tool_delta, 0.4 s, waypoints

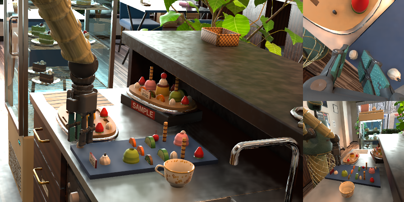R -171 608 1436, 0 100 0, 78 0 -63, 34. Base. Camera 657, 2 31 95, 100 -8 0

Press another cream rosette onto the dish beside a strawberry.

R500500514500500500500 B500500500
